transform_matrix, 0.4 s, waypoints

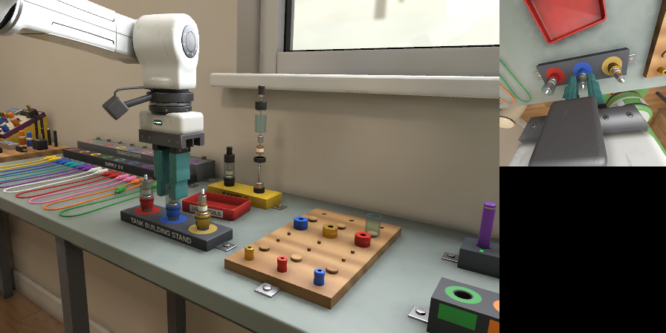R 651 398 69, -1 0 -100, 7 -100 0, 21. Base. Camera 277 -80 246, 74 63 -23, 65 -76 2
matrix: 0.997 0.071 -0.006 0.651 0.071 -0.997 0.004 0.398 -0.005 -0.004 -1.000 0.069; gripper: 0.021
base: 0.000 0.000 0.000

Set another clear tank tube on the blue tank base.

matrix: 0.997 0.072 -0.005 0.651 0.072 -0.997 0.004 0.398 -0.004 -0.005 -1.000 0.068; gripper: 0.035
